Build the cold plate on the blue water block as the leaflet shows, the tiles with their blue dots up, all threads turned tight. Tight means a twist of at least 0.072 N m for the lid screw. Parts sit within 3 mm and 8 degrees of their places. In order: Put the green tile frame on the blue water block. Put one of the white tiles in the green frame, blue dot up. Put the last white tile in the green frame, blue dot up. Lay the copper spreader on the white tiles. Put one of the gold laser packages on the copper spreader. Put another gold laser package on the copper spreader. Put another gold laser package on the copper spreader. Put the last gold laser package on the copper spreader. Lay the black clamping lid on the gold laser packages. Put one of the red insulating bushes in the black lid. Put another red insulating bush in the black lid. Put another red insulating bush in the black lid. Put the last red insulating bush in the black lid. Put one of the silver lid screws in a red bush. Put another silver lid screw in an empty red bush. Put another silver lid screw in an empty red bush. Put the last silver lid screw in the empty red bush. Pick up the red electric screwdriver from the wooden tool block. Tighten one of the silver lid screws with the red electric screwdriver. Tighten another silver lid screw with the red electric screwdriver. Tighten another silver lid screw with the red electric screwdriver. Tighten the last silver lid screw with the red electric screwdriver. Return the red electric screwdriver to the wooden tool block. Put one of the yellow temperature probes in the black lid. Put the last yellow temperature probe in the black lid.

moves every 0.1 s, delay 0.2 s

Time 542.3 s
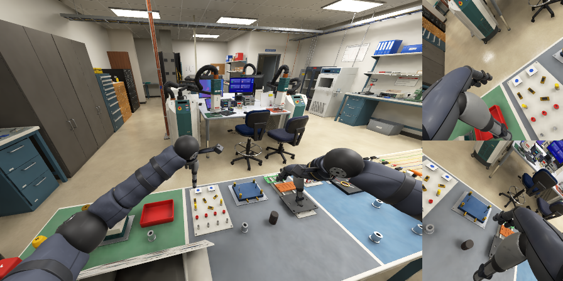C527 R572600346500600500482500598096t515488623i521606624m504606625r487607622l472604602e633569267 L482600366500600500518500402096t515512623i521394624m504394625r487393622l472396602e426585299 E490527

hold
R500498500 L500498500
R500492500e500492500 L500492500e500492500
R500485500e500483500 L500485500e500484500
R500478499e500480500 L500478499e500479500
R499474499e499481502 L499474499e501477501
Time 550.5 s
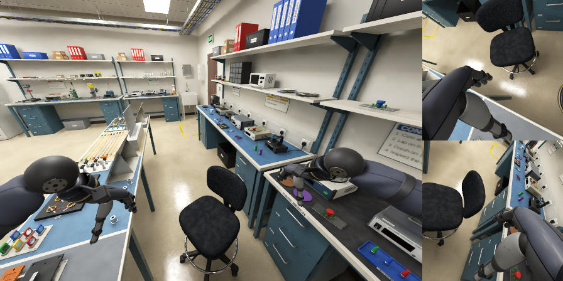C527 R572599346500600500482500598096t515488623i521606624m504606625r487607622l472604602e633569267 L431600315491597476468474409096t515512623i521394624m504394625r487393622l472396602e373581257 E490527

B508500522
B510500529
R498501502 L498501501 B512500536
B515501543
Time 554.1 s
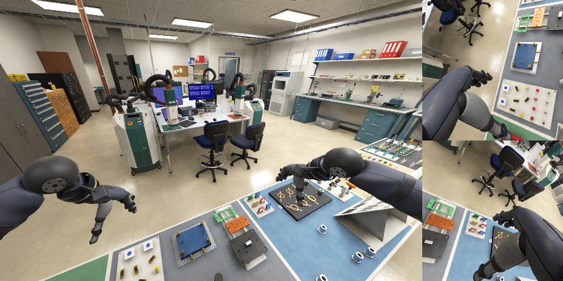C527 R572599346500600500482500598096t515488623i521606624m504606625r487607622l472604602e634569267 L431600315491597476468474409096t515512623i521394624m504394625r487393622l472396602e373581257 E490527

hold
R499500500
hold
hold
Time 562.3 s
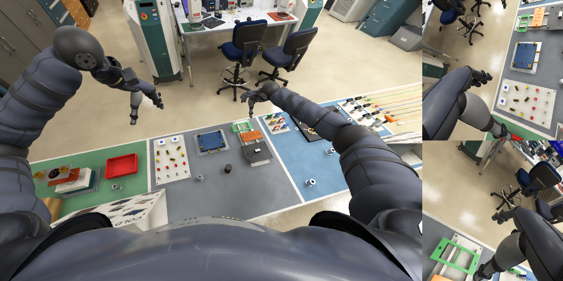C558 R551643390500600500479500598096t515488623i524605624m506606625r490540567l479539560e600583300 L448589332487597478452474416096t515512623i521394624m504394625r487393622l472396602e380570286 E500559

Li495500500m502552453r502561458l507563484
Lm502532456r502540445l506553458
Lr501514460l503526456
Ll501504471
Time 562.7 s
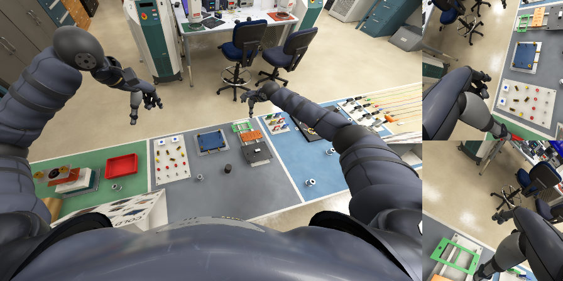C558 R551643390500600500479500598096t515488623i524605624m506606625r490540567l479539560e600583300 L448589332487597478452474416074t515512623i516395624m505452591r489454595l477448600e380570286 E500559

Lr501500496
Lm500500499
Ll500500498
R500501500t500505501i500492501m500495500 L500502500t500495502i500510502
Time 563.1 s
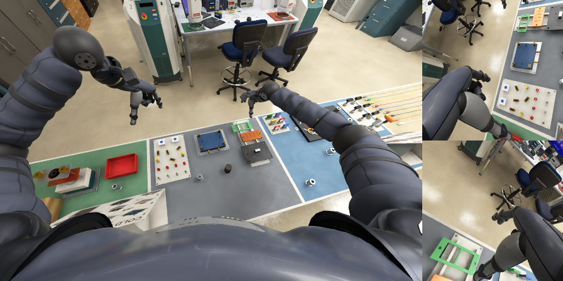C558 R551643390500600500479500598096t515488623i524605624m506606625r490540567l479539560e600583300 L448589332487597478452474416072t515512623i515395624m506456575r490460567l479461561e380570286 E500559

R500507500t500512501i500485501m500488500 L498509503t500488501i500517498
R500515499i500486501m500488500 L495517506501498500500t500489501i500516497
R500523499t500513500i500489500m500488500 L493525508502495500500t500489500i500513490
R500527500501500500500t500512500i500489500m500488500 L491531509502493500500t500491495i501511485
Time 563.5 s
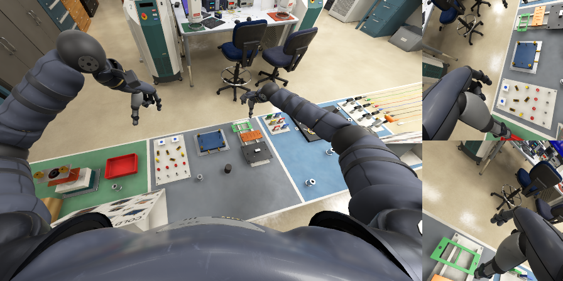C558 R552646390500600499479501598081t515498624i524592626m506596625r490540567l479539560e599585299 L447593333487597478453475416054t515502625i515411623m506456574r490460566l478461560e379572284 E500559

R500530500t500514500i500489500m500488500 L489537512503490499500t500488488i500504492
R500529500t500514500i500489500m500488500 L488542514505487499500t500488483i500503492
R499527500t500512500i500488500m500488500 L488546514506485499500t501490492i500502498
R500523500t500510500i500488500m500488500 L487548514506484499500t500492502i502511494m500500498r500500497l501499498
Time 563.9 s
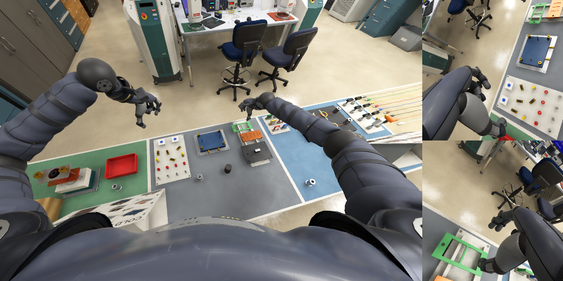C558 R551659390500600500479500598053t515513624i524579626m506582625r490540567l479539560e595590299 L443609339491598481466479409036t516488614i516420611m506456574r490460566l478461560e377577278 E500559

R500518499t500509500i500487500m500488500 L486549515506484500500t500500499i500501499m500501500r499500500l501500500
R501513500t500509500i500494500m500488500 L486549515507483500500t500497496i501503499m500500499r500500499l500500499
R500507500t500509500i500494500m500495500 L487549515507483499500t500502494i499495501m500500501r500500501l500500501
Rt500505500i500496500m500495500 L487549515506483499500t500501496
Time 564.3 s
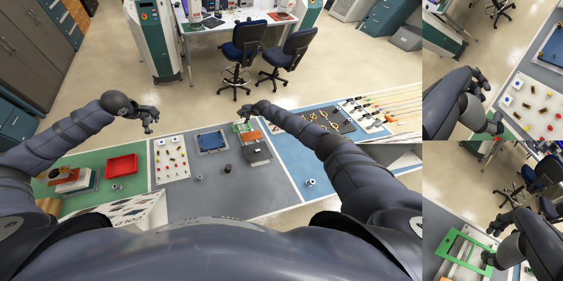C558 R552667390500600500479500598027t515524624i524565626m506568626r490540567l479539560e592593299 L437630346496599488489487401027t516483611i516425607m506457574r490460566l479461559e378584272 E500559

Rt500504500m500497500 L488547515506484500500
R501500500500500501500t500500499i500498499m500498499 L489544514506486500500
Rt501509498i499495498m500495498r500501498l500500499 L490540512505488499500e511518498
Rt500502500i500500499m500499500r500500499l500501500 L492536511504489499500e511515500
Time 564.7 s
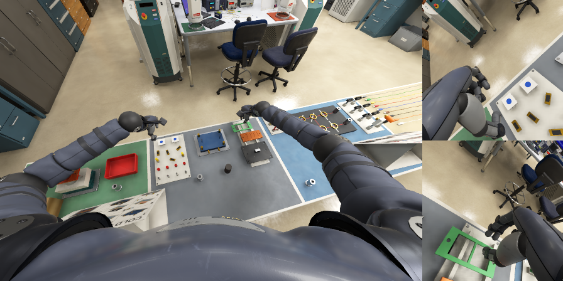C558 R551668390500600500479500598017t515530624i524561626m506562625r490540567l479539560e591594299 L431651352499600495512495401030t516484607i516422608m506456574r490460566l479461560e382594269 E500559

Rt500506498i499497499m500497499r500500499l500500499 L494530509504492500500
Rt501512496i499494499m500494498r500500497l500500498 L495526506503495500500
Rt502518493i499491497m500491496 L497521503501497500500
Rt501512496i499494498m500494498r500500497l501500497 L499515501
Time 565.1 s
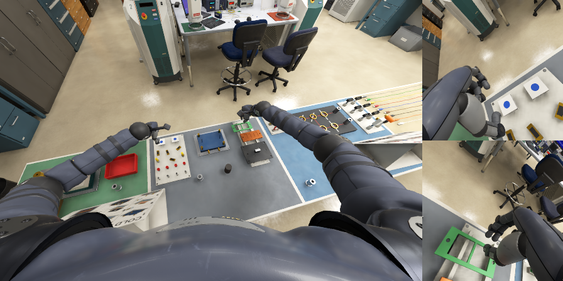C558 R552668390499600500479500598006t516537622i523557624m506559624r490540565l479539559e591594298 L428665356500600500524500403030t516484607i516422608m506456574r490460566l479461560e386600268 E500559

Rt499489504i501507502m500506503r500500502l500500502 L500508500
Rr500500502l500500502
Rt499488504l500500502
Rr500500502l500500501
